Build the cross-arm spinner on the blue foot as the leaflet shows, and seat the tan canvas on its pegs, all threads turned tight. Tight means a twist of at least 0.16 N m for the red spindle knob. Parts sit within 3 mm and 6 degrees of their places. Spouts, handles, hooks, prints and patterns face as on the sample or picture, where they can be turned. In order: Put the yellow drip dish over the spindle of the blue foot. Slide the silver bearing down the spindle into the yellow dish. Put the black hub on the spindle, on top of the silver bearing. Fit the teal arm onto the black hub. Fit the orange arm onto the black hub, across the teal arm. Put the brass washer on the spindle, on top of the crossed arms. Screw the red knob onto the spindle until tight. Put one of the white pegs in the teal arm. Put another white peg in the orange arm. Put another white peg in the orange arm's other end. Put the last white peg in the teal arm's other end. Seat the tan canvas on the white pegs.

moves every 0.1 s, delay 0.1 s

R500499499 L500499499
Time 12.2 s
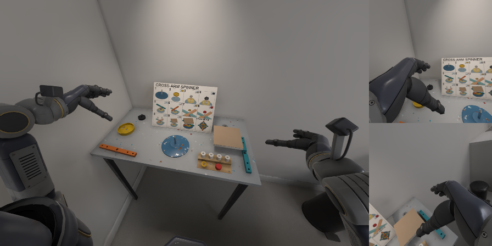C541 R583578320476554581595496531096t515488623i521606624m504606625r487607622l472604602e612612243 L430563347548572550527543414096t515512623i521394624m504394625r487393622l472396602e398611275

R500497499 L500497499
R500492499e500493500 L500492499e500492500
R500485499e499486498 L500484499e501485499
R500478498e500479500 L500478498e500479500
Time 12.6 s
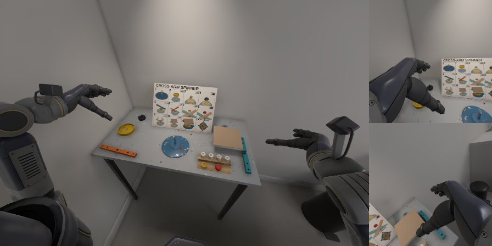C541 R583577320476554581595496531096t515488623i521606624m504606625r487607622l472604602e612611243 L430563347548572550527543414096t515512623i521394624m504394625r487393622l472396602e398611275

R500473498e503474505 L500474498e498475503
R500474499e503475505 L500474499e498475503
R500479499e500479501 L500478499e500479501
R500480499e500480500 L500479499e500480500
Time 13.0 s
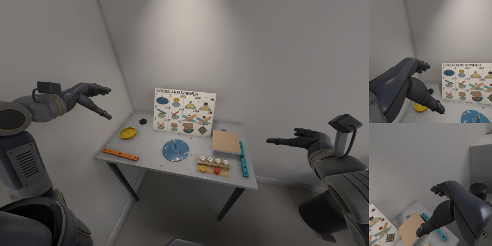C541 R583576319476554581595496531096t515488623i521606624m504606625r487607622l472604602e613610244 L430561347548572550527543414096t515512623i521394624m504394625r487393622l472396602e397609275

R500480499e500481499 L501480498e501481500
R501480499e499481499 L500480498e501481500
R501480499e499481499 L500480499e501481500
R500479499e500480500 L500480499e500480500
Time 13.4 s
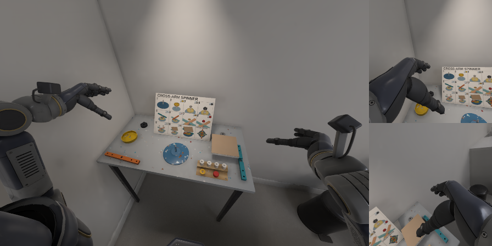C541 R583576320476554581595496531096t515488623i521606624m504606625r487607622l472604602e613611244 L430561347548572550527543414096t515512623i521394624m504394625r487393622l472396602e397611275

R500482498e498483497 L500483499e502483498
R500489498e496490494 L500489499e504489497
hold
hold
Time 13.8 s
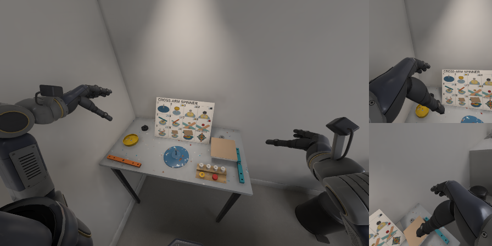C541 R583578319476554581595496531096t515488623i521606624m504606625r487607622l472604602e612612242 L430564347548572550527543414096t515512623i521394624m504394625r487393622l472396602e398611274

hold
hold
hold
B501502499
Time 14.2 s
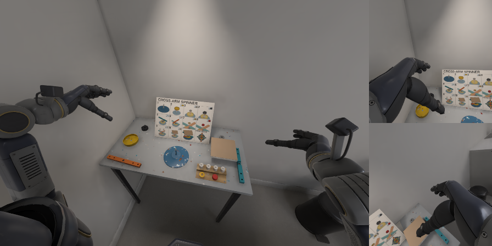C541 R583578319476554581595496531096t515488623i521606624m504606625r487607622l472604602e612612242 L430563347548572550527543414096t515512623i521394624m504394625r487393622l472396602e398611274

B507510494
B515522487
B523534481
B529542478
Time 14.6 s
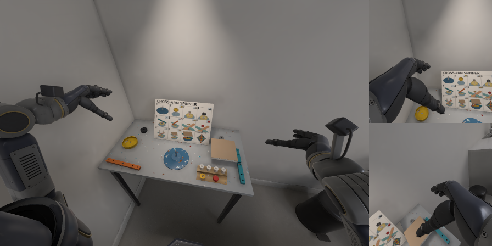C540 R583578320476553581595496531096t515488623i521606624m504606625r487607622l472604602e610612245 L429562348547572551527543414096t515512623i521394624m504394625r487393622l472396602e396611276

B532545476
B530543476
B525537479
B518527485
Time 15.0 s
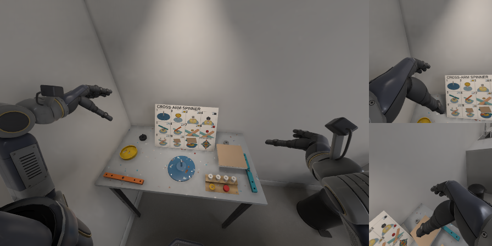C541 R584578319476554580595495531096t515488623i521606624m504606625r487607622l472604602e615611241 L430564347548572550527542413096t515512623i521394624m504394625r487393622l472396602e401611271

B510514492
hold
hold
hold
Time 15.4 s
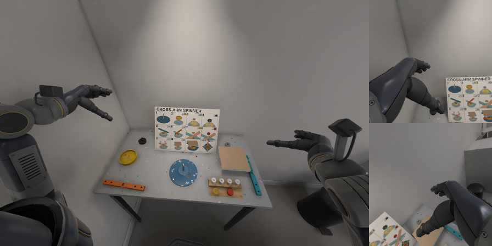C541 R584578319476554581595496531096t515488623i521606624m504606625r487607622l472604602e612612242 L430563347548572550527543414096t515512623i521394624m504394625r487393622l472396602e398611274

L499500500
hold
hold
hold
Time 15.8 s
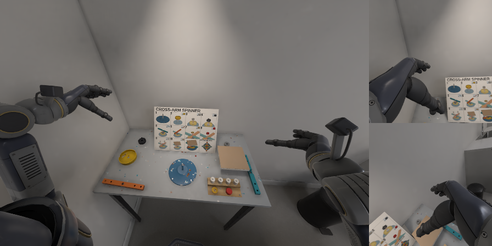C541 R583578320476554581595496531096t515488623i521606624m504606625r487607622l472604602e612612242 L430563347548572550527542414096t515512623i521394624m504394625r487393622l472396602e398611274

hold
hold
hold
Lt500501500i500498500
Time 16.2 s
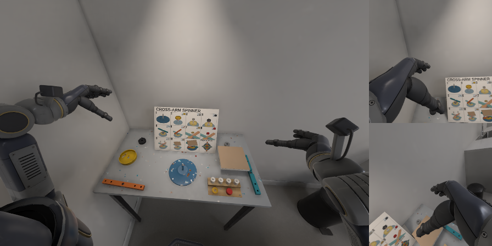C541 R583578319476554581595496531096t515488623i521606624m504606625r487607622l472604602e612612243 L430563347548572550527543414096t515512623i521394624m504394625r487393622l472396602e398611275

Lt500507497i500492496m500495498r500498499
Lt498514492i500486492m500487492r500491495l500495497
Lt500519488i500481487m500484489r500488492l499491494
Lt500517488i500481486m500485489r500481486l498484486
